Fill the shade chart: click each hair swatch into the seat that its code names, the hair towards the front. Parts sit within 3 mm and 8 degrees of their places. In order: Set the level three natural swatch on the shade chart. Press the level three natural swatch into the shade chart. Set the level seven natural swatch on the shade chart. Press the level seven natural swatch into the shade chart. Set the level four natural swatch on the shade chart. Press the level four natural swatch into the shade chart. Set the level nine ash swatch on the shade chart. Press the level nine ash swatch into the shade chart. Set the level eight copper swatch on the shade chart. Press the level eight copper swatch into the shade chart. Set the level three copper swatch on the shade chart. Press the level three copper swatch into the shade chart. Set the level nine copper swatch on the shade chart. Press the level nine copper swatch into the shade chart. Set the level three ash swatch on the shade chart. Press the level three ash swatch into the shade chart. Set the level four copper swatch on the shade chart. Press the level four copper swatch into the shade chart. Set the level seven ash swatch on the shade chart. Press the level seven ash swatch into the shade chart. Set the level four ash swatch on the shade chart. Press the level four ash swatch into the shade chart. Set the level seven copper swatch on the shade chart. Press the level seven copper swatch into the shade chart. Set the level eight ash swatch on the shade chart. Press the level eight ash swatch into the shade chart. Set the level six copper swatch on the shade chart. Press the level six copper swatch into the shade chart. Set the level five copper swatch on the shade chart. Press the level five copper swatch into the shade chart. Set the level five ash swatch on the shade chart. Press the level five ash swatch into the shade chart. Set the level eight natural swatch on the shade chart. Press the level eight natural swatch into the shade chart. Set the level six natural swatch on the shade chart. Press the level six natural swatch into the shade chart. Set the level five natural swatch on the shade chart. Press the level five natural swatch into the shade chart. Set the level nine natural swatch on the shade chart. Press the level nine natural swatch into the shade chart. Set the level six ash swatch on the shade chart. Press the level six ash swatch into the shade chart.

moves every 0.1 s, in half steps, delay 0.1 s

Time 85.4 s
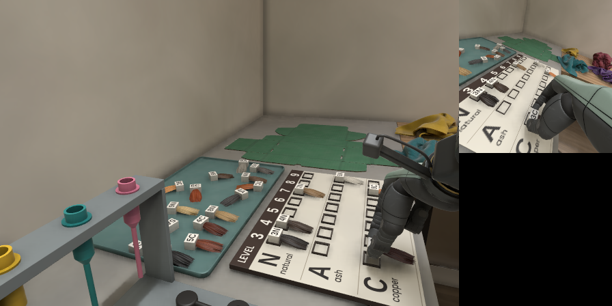C518 R556575358472595512541501591011t519536648i521577649m508554576r486552568e642554313

R500518500
R502516500t502513497
R500506500t502511498i502487497
R500498500t501508498i501491498
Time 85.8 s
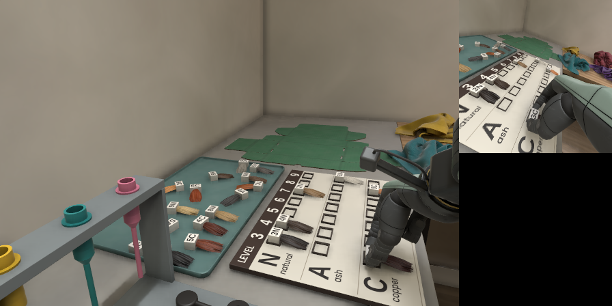C518 R556579358472595512541501591010t520536648i521578649m508554576r486552568e643554313

Rt500503499i500497499
Rt500500499i500500499
Ri500501500
Rt500499500
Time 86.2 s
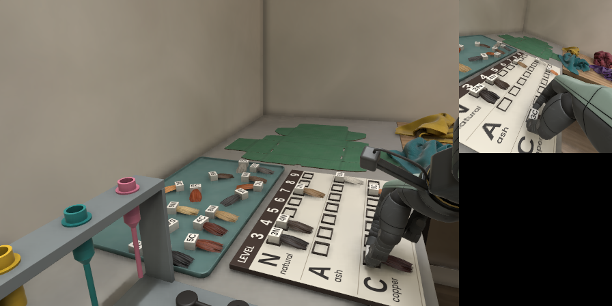C518 R556578358473595512541501591012t520535648i520579649m508554576r486552568e643554313

Ri500501500
Rt500497500i500502500
hold
hold
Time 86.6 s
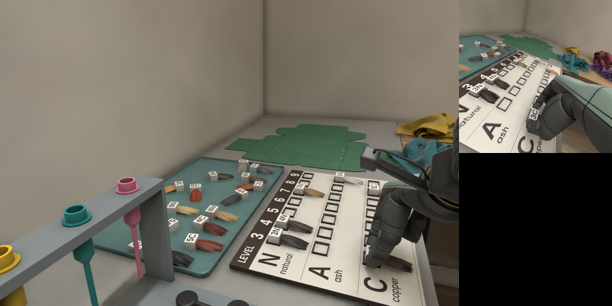C518 R556578358473595512541501591015t519534648i520581649m508554576r486552568e643554313

Rt500497500m500499506r500498505
R500496500t500497501i499501500m500498509r500497508
R500480500i499502500m500498509r500497508
R499466496t500500501i500500501m500500509r500498508
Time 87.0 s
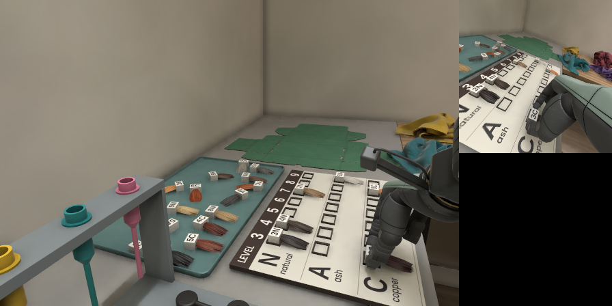C518 R556578358473595512541501591018t519530648i520582650m508552581r486550572e643554313

R497474478491500504500t500503500i500497500m500501505
R497492464483500506500t500501500i500499500m500501504
R498510472487500505500i500499500m500501501
R498524488
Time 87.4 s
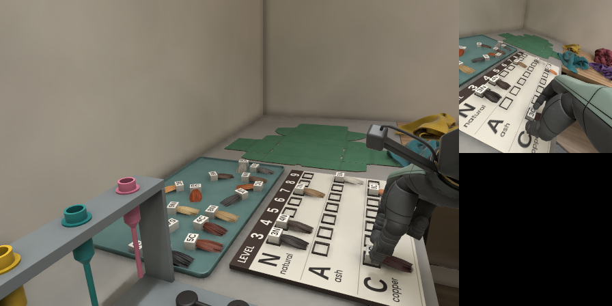C518 R555573354470595506541507591017t519531648i520582650m508552589r486548580e641555314

R499534494
R496546491
R496548489
Ri498502501
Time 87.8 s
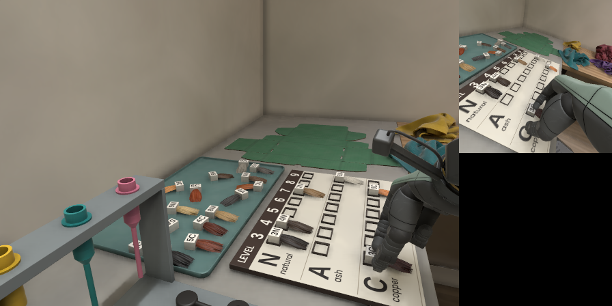C518 R556575353468595507542507591017t519530648i521581649m508553589r486548580e643554315

hold
Ri497502502
R494540493
R495516497i496502502
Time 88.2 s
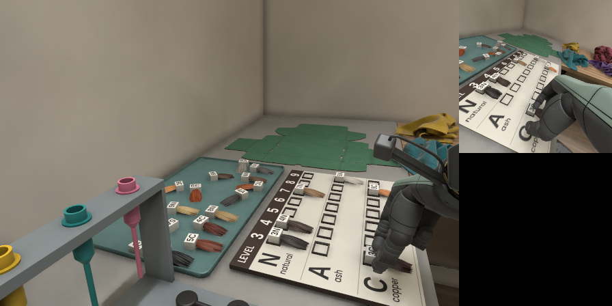C518 R556575352469595509542505591018t519530648i522581649m508553590r486548580e643554315

R495494503t500497500i495506502
R489480515491494498500
R479472525495490497500
R460478541497484495500i499500499
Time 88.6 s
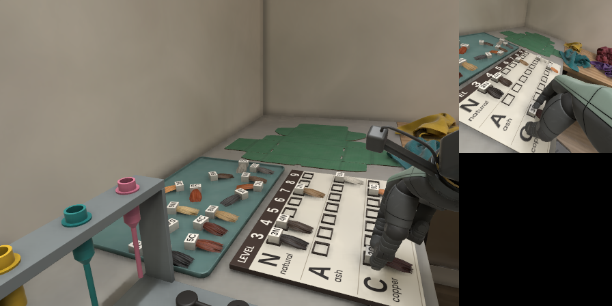C518 R554573353470595504539508592022t519528648i519586651m508553590r486548580e640555314

R441488559498480492500i500498499
R429494570500478490500
R423496573502476489500
R422498576502474489500
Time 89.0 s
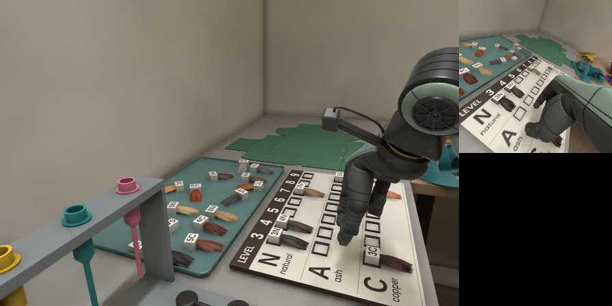C518 R543570365476597498526508596023t519527648i519585650m508553590r486548580e622558313

R423498573504474491500
R423498573504474491500
R421500574504474491500
R421500574506474491500
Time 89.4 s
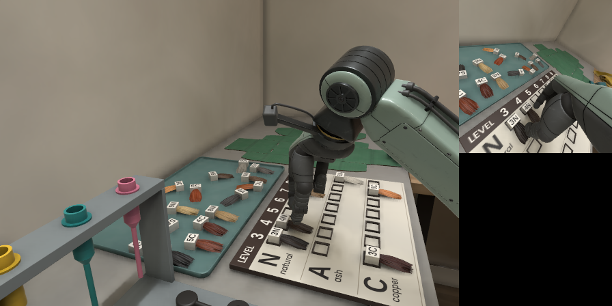C518 R526569381485599495507506600023t519527648i519585650m508553590r486548580e603558322

R423500571506474491500
R423500571506474491500
R423500571507474492500
R421502572507474492500
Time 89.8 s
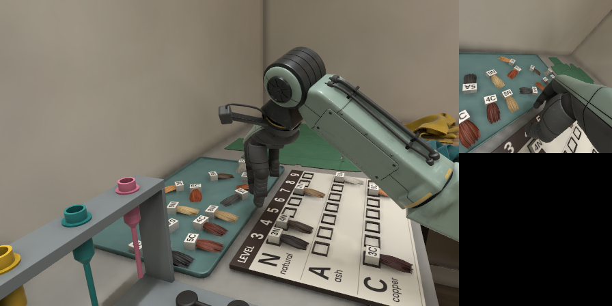C518 R510569397494600496487503599023t519527648i519585650m508553590r486548580e586553332

R423502571507476492500
R423502571505484497500
R423504571
R423504571504498501500
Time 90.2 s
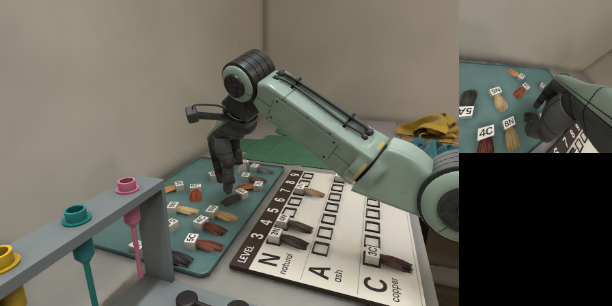C518 R493570414500600499471501596023t519527648i519585650m508553590r486548580e572546343

R425506571
R430508566
R437512558
R450516545
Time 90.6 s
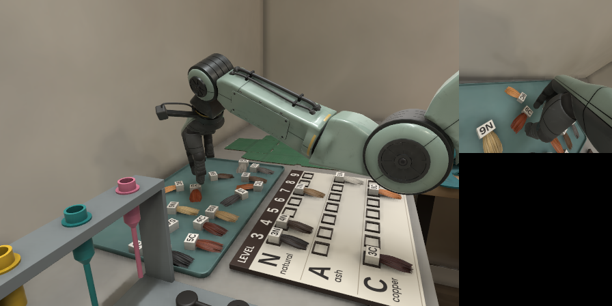C518 R478571430501600499470501596023t519527648i519585650m508553590r486548580e559534354

R467520527
R482516512
hold
hold
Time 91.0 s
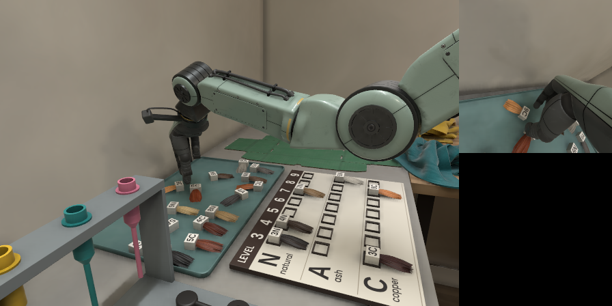C518 R470575437500600500471500596023t519527648i519585650m508553590r486548580e553526360

hold
hold
hold
hold
R498502498
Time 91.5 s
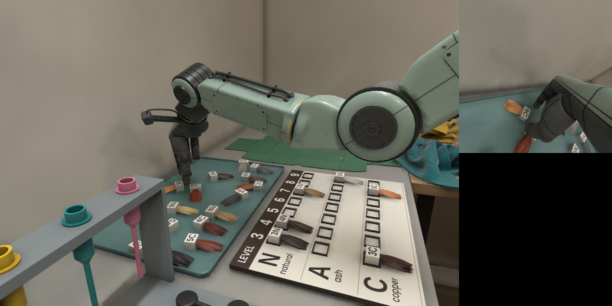C518 R470575437500600500470500596023t519527648i519585650m508553590r486548580e553526359

hold
R500500500
hold
hold
R488506502
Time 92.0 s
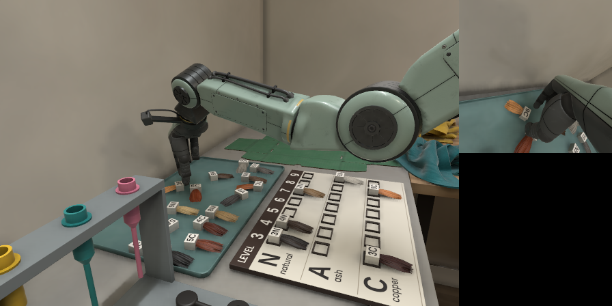C518 R470575437500600500470499596023t519527648i519585650m508553590r486548580e553526359

R479514506498498500500
R483522506
R493526504t500501500i500496499
R498516500t500504500i501493500
